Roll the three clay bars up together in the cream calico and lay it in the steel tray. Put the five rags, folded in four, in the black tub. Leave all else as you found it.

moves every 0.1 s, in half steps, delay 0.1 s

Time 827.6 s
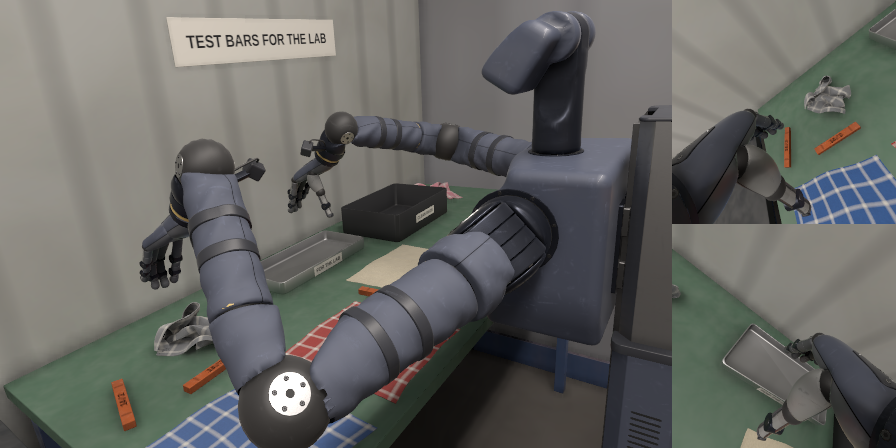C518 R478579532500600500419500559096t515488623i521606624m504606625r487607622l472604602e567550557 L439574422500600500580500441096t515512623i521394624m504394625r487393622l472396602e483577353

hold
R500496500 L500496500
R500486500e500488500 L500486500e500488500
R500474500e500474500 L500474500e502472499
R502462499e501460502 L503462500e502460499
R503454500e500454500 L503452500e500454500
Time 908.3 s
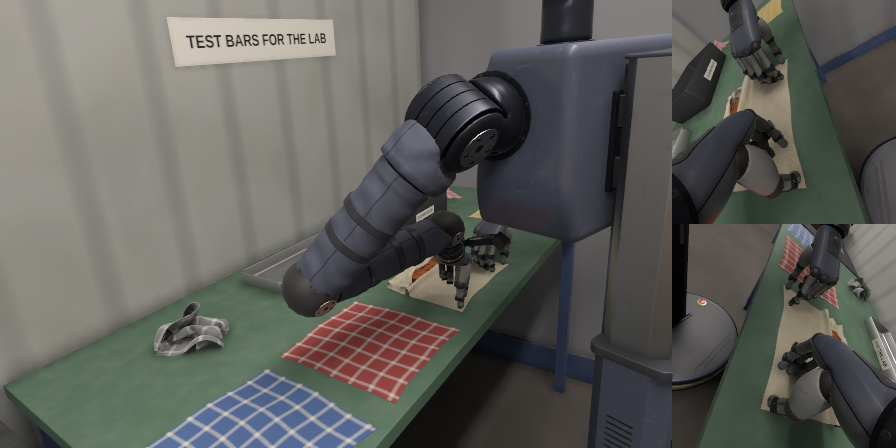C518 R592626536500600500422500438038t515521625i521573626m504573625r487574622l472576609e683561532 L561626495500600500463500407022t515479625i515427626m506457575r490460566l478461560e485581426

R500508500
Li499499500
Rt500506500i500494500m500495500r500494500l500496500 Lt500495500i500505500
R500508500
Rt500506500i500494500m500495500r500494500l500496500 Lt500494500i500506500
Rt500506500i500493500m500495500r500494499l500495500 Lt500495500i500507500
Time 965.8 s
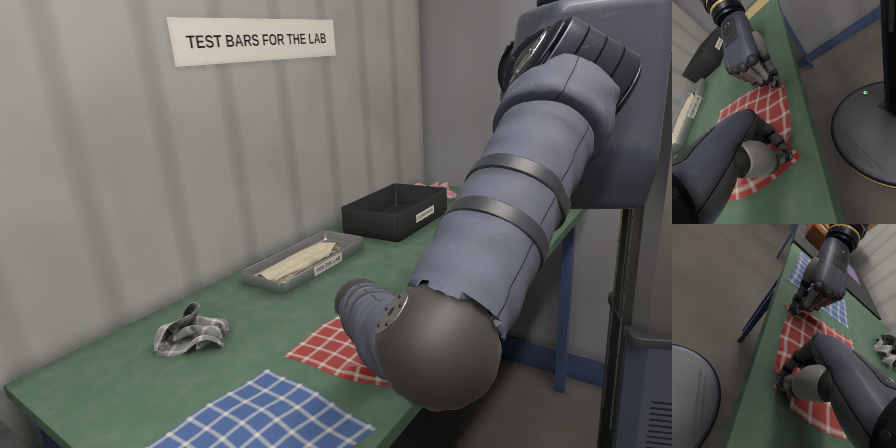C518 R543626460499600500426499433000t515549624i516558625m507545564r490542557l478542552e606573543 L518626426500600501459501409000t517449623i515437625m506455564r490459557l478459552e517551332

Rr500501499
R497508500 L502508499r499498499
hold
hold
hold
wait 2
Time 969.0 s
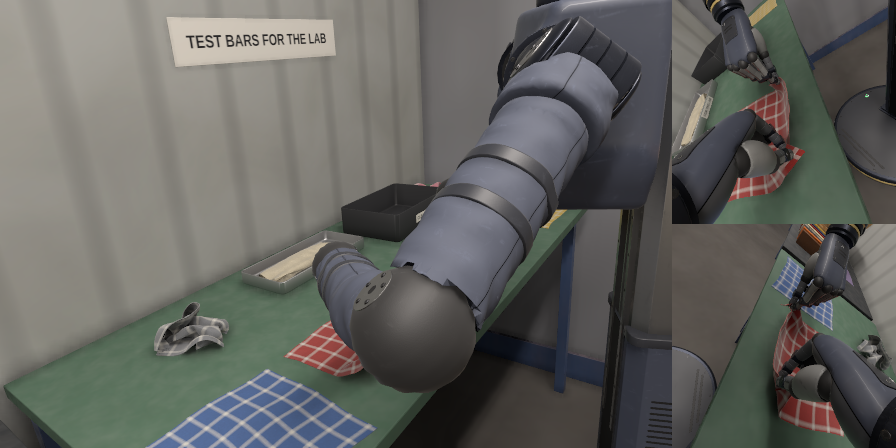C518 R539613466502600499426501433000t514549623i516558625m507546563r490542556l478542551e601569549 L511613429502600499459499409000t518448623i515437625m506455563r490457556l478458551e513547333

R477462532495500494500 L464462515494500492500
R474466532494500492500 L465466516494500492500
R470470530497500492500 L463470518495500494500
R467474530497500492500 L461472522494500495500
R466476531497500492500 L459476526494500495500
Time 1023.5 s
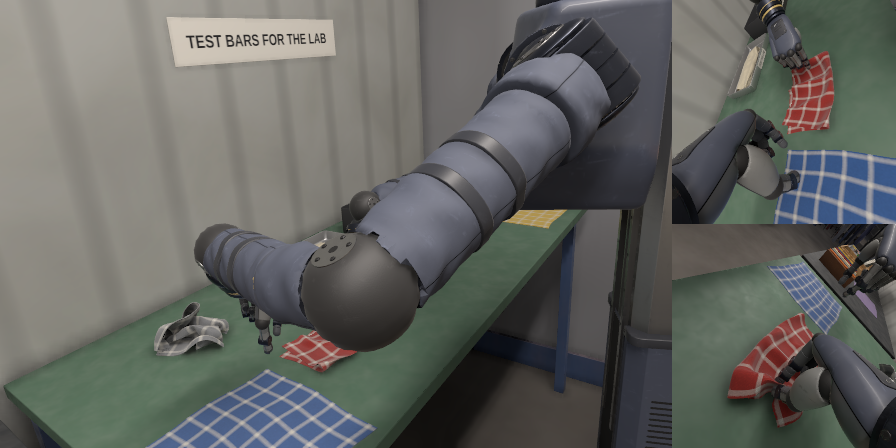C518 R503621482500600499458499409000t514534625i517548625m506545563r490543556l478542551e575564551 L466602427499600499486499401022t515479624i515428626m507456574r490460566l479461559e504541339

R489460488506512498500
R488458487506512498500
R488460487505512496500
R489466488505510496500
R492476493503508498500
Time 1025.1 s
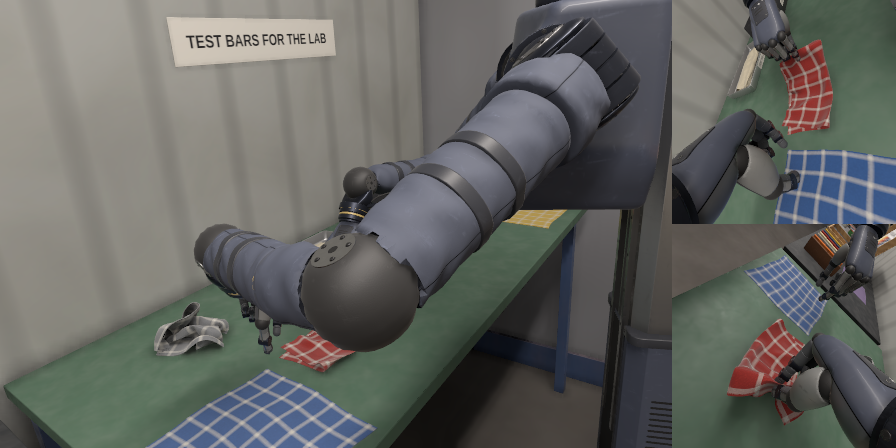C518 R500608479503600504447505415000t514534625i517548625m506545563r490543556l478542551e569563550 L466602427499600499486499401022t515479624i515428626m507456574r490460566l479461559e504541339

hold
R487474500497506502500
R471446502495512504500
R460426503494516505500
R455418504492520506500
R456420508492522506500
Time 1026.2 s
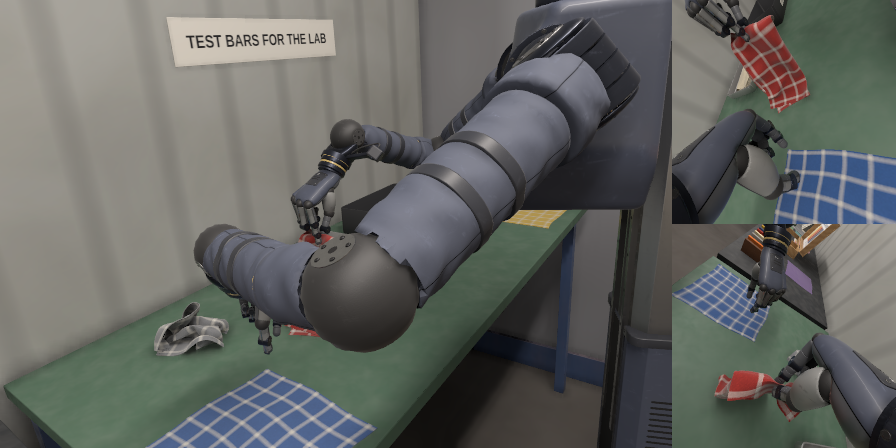C518 R485579484495600495424493435000t514534625i517548625m506545563r490543556l478542551e562557552 L466602427499600499486499401022t515479624i515428626m507456574r490460566l479461559e504541339

R498460554497524502500
R502462559500526503500
R507466562500526503500
R510468567500526503500
R513470568500528503500
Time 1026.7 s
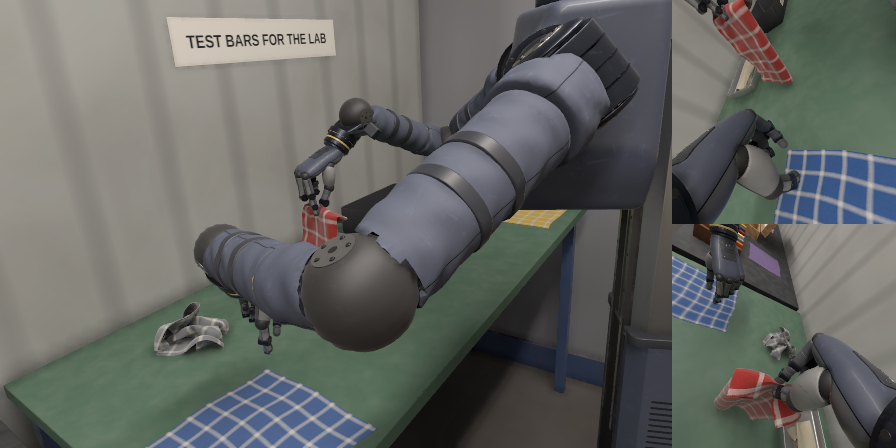C518 R485569500491599495411490455000t513535625i517548625m506545563r490543556l478542551e568552559 L466602427499600499486499401022t515479624i515428626m507456574r490460566l479461559e504541339

R516470568500528503500
R516474568498528501500t507540480
R516476565498528501500
R517478562500528503500
R517480560501528502500
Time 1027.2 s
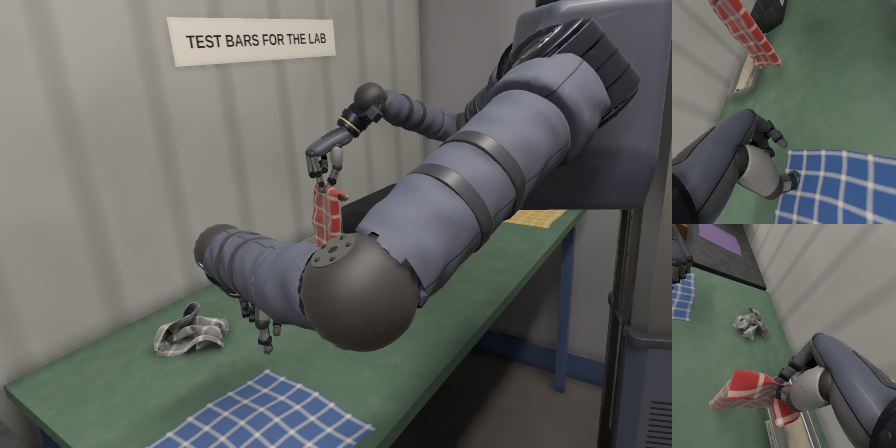C518 R489561518487599497403487480000t513535625i517548625m506545563r490543556l478542551e580545566 L466602427499600499486499401022t515479624i515428626m507456574r490460566l479461559e504541339

R516482555501528502500
R517484552500528503500
R518484551500528503500
R518484551501530502500
R521484552502530503500
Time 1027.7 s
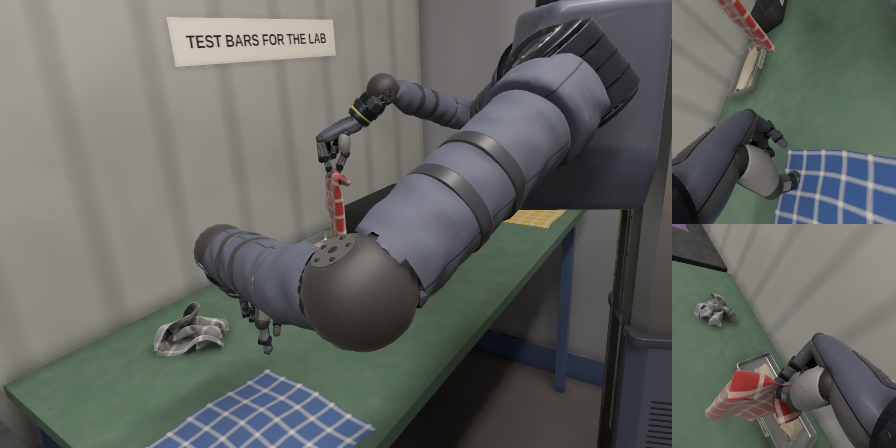C518 R494557533485599500401485506000t512535625i517548625m506545563r490543556l478542551e590538570 L466602427499600499486499401022t515479624i515428626m507456574r490460566l479461559e504541339

R521486552501528502500
R521486552501528502500
R523486550501530502500
R523486550502530503500
R523486550502530503500
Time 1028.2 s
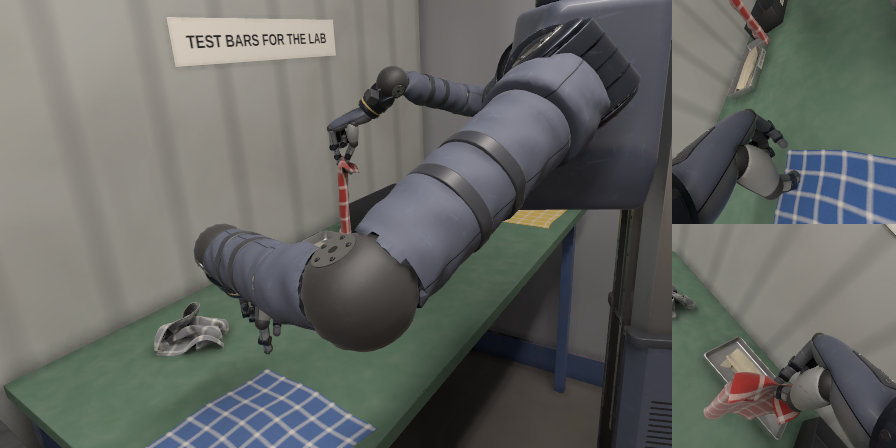C518 R499553547483598506407482533000t512535625i517548625m506545563r490543556l478542551e599531573 L466602427499600499486499401022t515479624i515428626m507456574r490460566l479461559e504541339

R523488550501530502500
R523490548501528502500
R514492529501518502500
Re500492500
R500500500
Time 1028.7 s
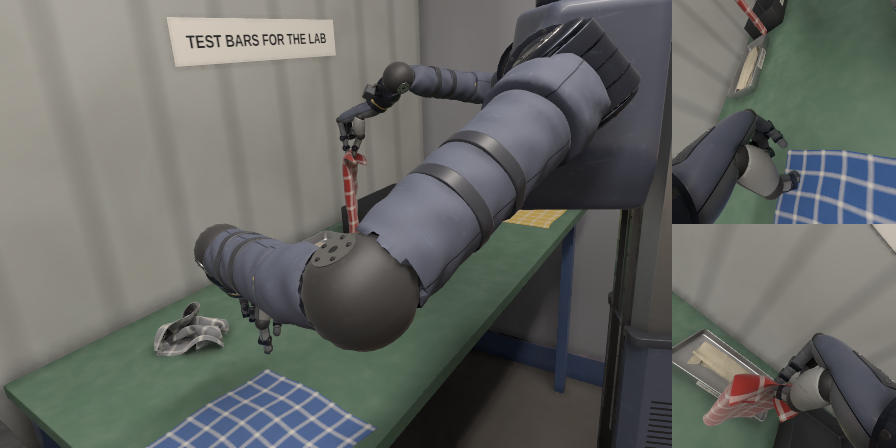C518 R504550558483598510417480552000t512535625i517548625m506545563r490543556l478542551e606522574 L466602427499600499486499401022t515479624i515428626m507456574r490460566l479461559e504541339

hold
R500500500
hold
hold
hold
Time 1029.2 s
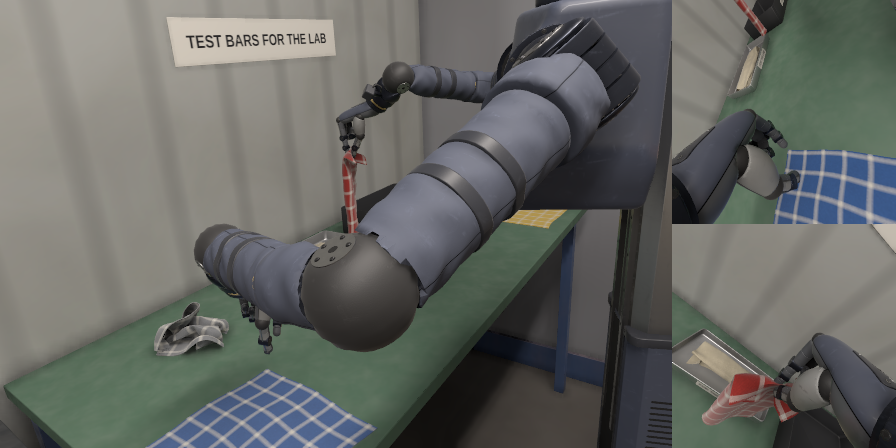C518 R504550558483598510417480552000t512535625i517548625m506545563r490543556l478542551e606522574 L466602427499600499486499401022t515479624i515428626m507456574r490460566l479461559e504541339

R510496520500514500500
R520492543501526502500
R524490552501530502500
R526492551501530502500
R524492549503530500500
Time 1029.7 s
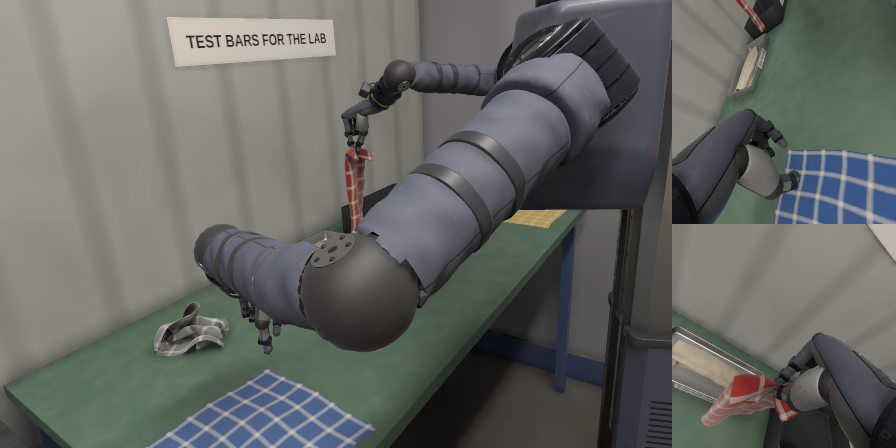C518 R508549567484598514428479566000t511535625i517548624m506545563r490543556l478542551e608517574 L466602427499600499486499401022t515479624i515428626m507456574r490460566l479461559e504541339

R523492548503530500500
R522494549503530500500
R523498550503530500500
R522498549503530500500
R522498549503528500500
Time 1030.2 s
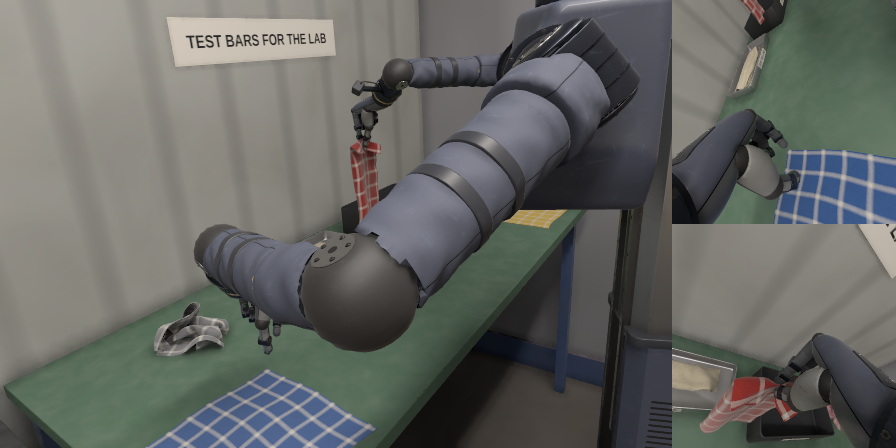C518 R515547580488597520449477583000t511535625i517547624m506545563r490543556l478542551e611510574 L466602427499600499486499401022t515479624i515428626m507456574r490460566l479461559e504541339

R520500547501528502500
R519500548503528500500
R519500548503530500500
R520500550503530500500
R520500550503530500500
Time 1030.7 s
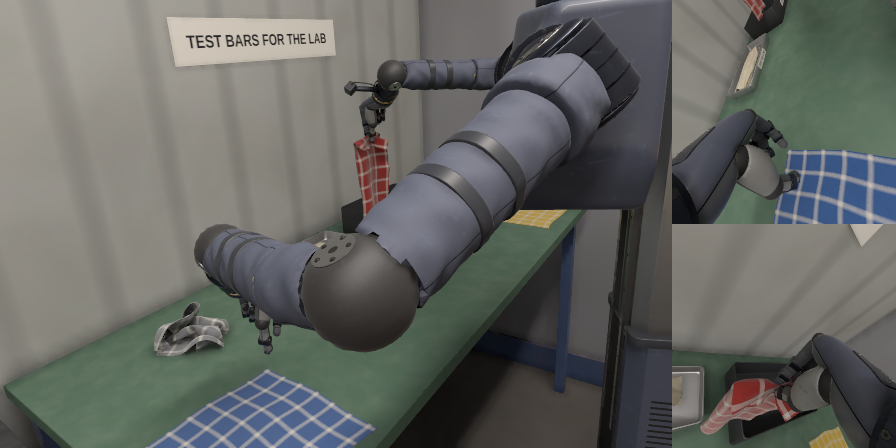C518 R520547594493597524473475593000t510536625i518547624m506545563r490543556l478542551e610513575 L466602427499600499486499401022t515479624i515428626m507456574r490460566l479461559e504541339

R518500551503530500500
R517500550502528499500
R519500548502528499500
R519500548503530500500
R517500550504530499500
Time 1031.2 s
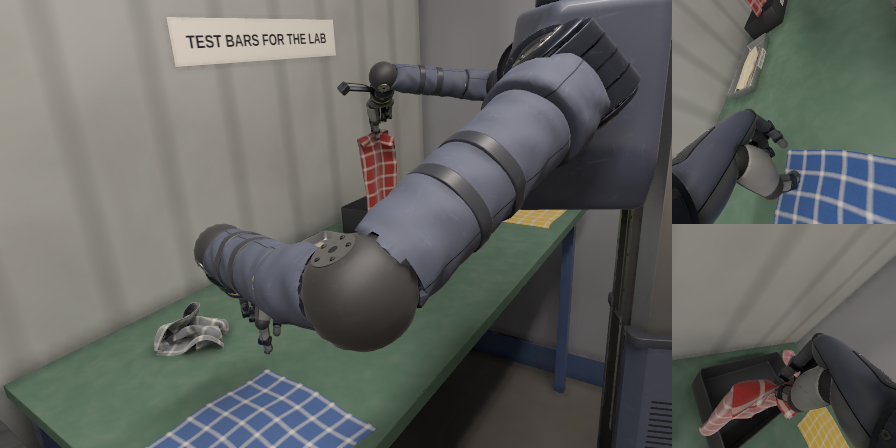C518 R525547608500596526499474596000t510536624i518547624m506545563r490543556l478542551e606520574 L466602427499600499486499401022t515479624i515428626m507456574r490460566l479461559e504541339

R516500548503528498500
R518500547502526499500
R518500544503526500500
R517500542503526500500
R515498544502524499500t510538481i507467478
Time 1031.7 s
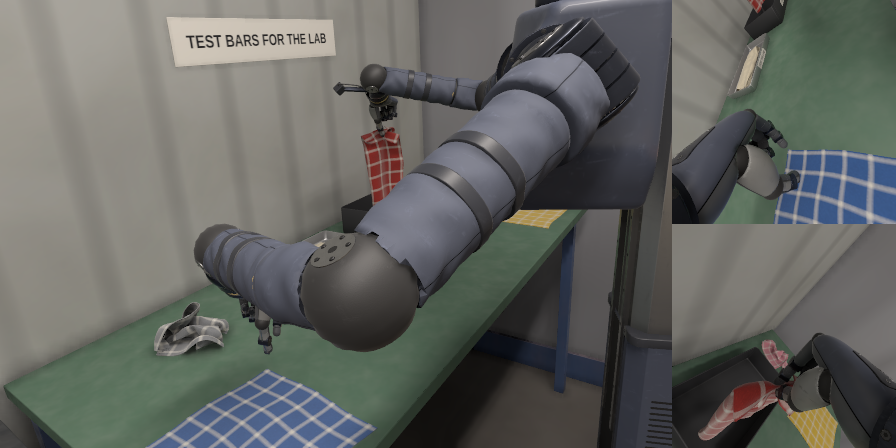C518 R530547620507596527524472593000t509536624i518547624m506545563r490543556l478542551e600527574 L466602427499600499486499401022t515479624i515428626m507456574r490460566l479461559e504541339

R514500542502524499500
R514500539502522499500
R513500538502520499500
R515508536500520500500t515526487i505480485
R514518535498520501500t509513494i502493495
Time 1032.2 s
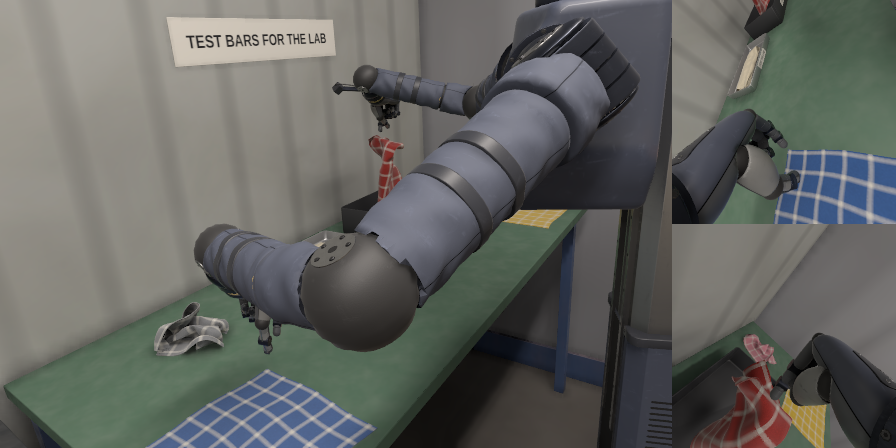C518 R534548631513596525542471586000t510559615i522525612m506547562r490543556l478542551e592530573 L466602427499600499486499401022t515479624i515428626m507456574r490460566l479461559e504541339

R514530535498518501500t508512494
R512538533498516501500
R510536527500514503500t507504499i500501501m500498501r500500501l500500501
R508528521500510503500t507510494i501494495e492502499
R506516511t507512493i502492494
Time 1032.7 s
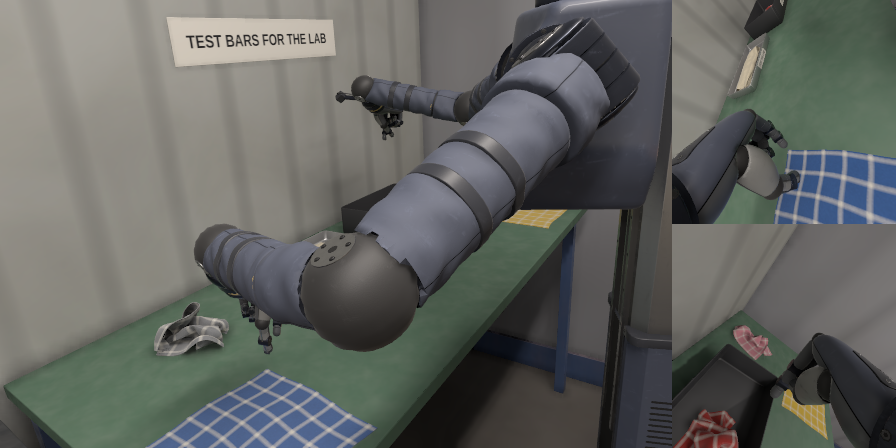C518 R538556640515597521556474579000t511558616i521528615m506547563r490543556l478542551e587532572 L466602427499600499486499401022t515479624i515428626m507456574r490460566l479461559e504541339

R502504503500502500500t506507497i500498499m500499499r499501498l500501498
Rt504497502i499508505m500500498
Rt503489505i499513507m500501498r500501498
Rt503483506i498520509m500500498r500501498l500501499
R500502500t500485505i498521510m501498499r500501500l500499500
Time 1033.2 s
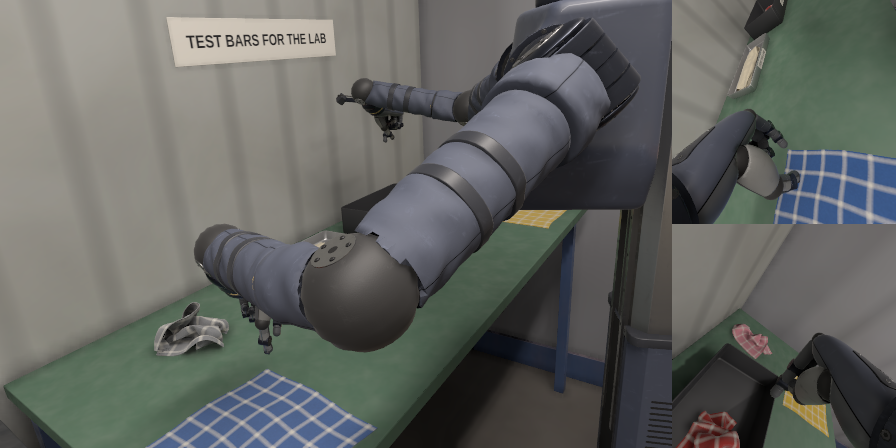C518 R538557641515597521557474578000t510556617i520530616m506548562r490544555l478543550e586532572 L466602427499600499486499401022t515479624i515428626m507456574r490460566l479461559e504541339

R498512497498494501500t500483504i499522509m500497502r500499502l500499501
R492524496497486502500t499477504i500527508m500498506r500499505l502496504
R488532494495482504500t500472503i500527505m500498508r500497507l502497509
R485536494494480505500t504479502i498521500m500500506l501498508
R485542494492476503500t505489500i498512498m500500506r500499503
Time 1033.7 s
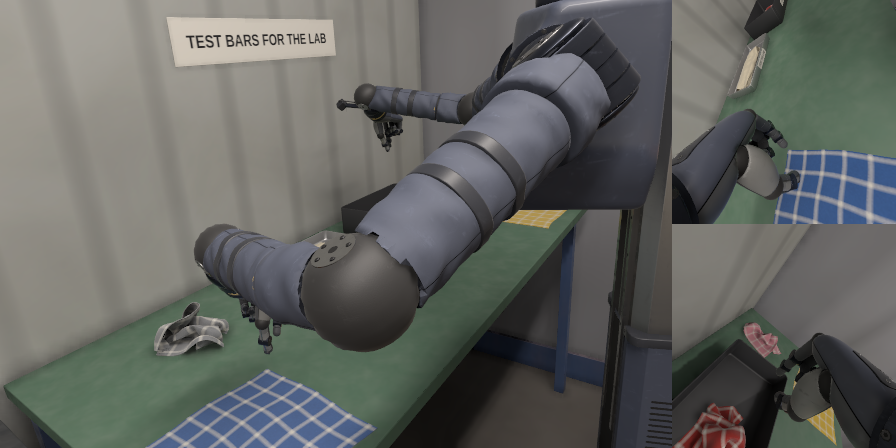C518 R536563640512597519549477584017t508524623i519567628m506544569r490541561l479539556e589533572 L466602427499600499486499401022t515479624i515428626m507456574r490460566l479461559e504541339

R482544493492474503500t505497500i498506498m500499505r500500502
R482548493491474504500r500500502
R481550492491472504500t501500501i499500500r500500502
R480552493491472504500t501501501i499499500r500500502
R481552494491474504500r500500502
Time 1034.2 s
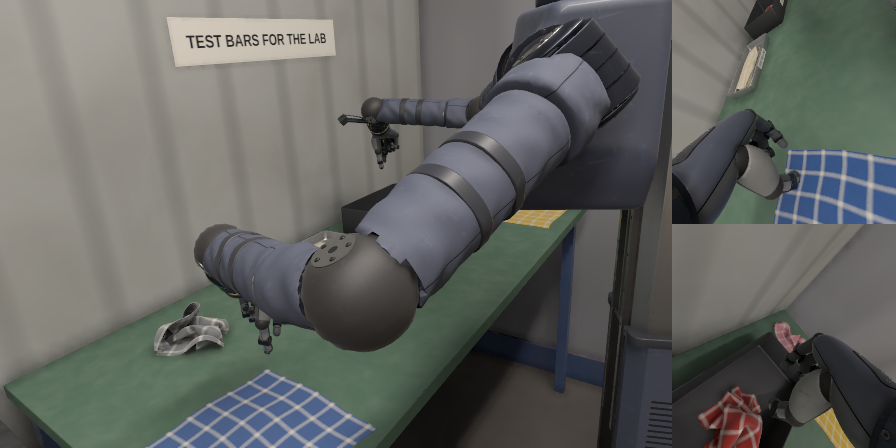C518 R531576638505599513527486595027t514518624i516576626m506544574r490541564l478539559e595536571 L466602427499600499486499401022t515479624i515428626m507456574r490460566l479461559e504541339

R484552495491474502500i499499499
R484552495491476502500r500499501
R486550495491478502500
R488546497494480502500e503506498
R490546497496482501500l500500501
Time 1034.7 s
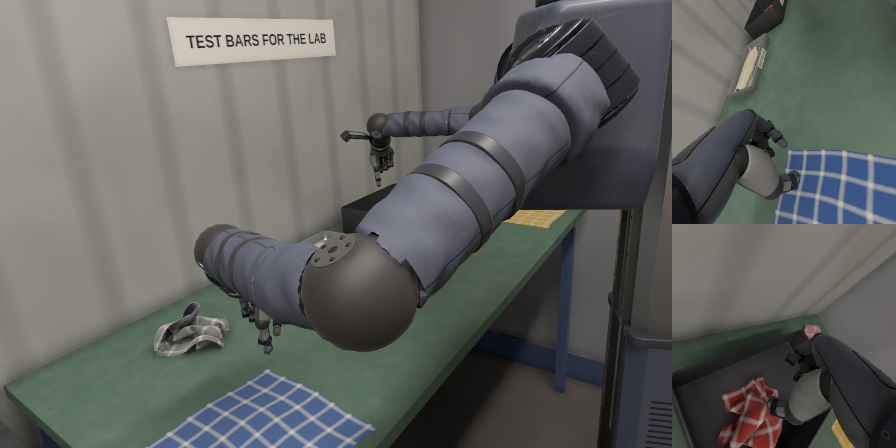C518 R526590636501600506505494600025t515519624i515574625m506544574r490540566l478539559e596539570 L466602427499600499486499401022t515479624i515428626m507456574r490460566l479461559e504541339

R492548499496484501500
R493550498494486499500
R494546499494486499500
R496538501496488501500
R497530500497492500500
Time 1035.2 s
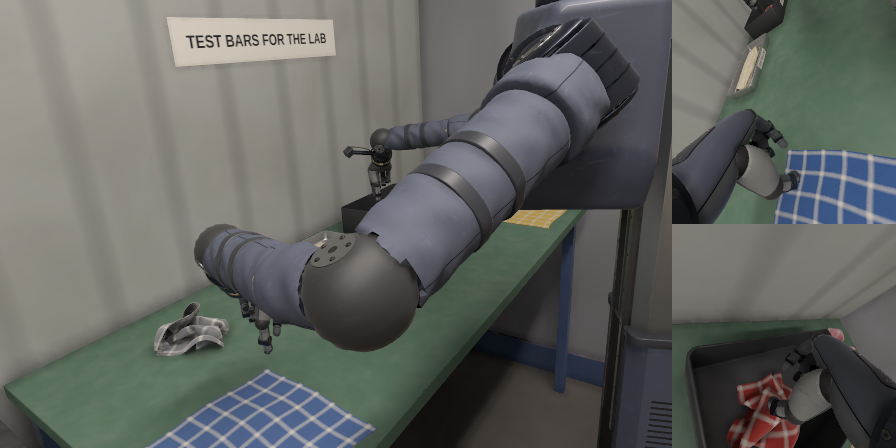C518 R524603636501600501491499600025t515519624i515574625m506544574r490540566l478539560e595543569 L466602427499600499486499401022t515479624i515428626m507456574r490460566l479461559e504541339

R497516500
hold
R500500500
hold
R502502499
R500514500500506503500t500505500i500496500m500500499r500500499l501500499
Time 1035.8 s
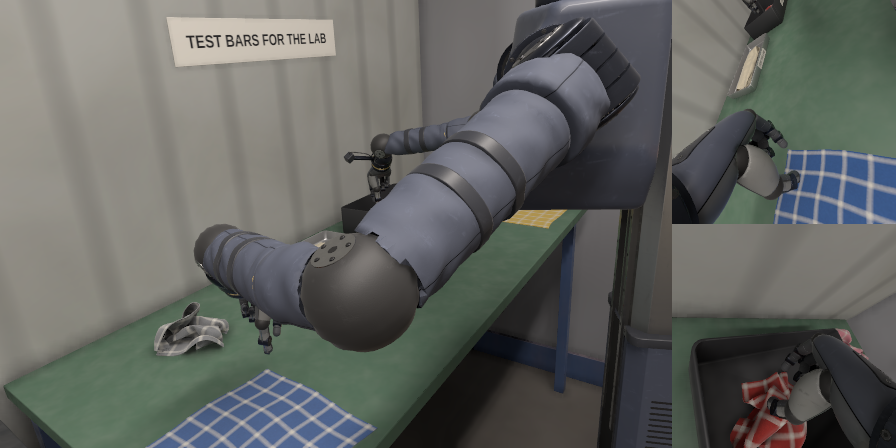C518 R524606636501600500488500599025t515519624i515574625m506544574r490540566l478539560e594544568 L466602427499600499486499401022t515479624i515428626m507456574r490460566l479461559e504541339

R500528500500514503500t501500500i500501500m499500500r500501500l501500500
R500540500500520500500t500505499i500495499m500500499r500500499l500500499
R500544500500520500500t500499500i500501500m500500501r500500501l500500501
R500544500500518500500l500500501
R501540502500514500500l501500500
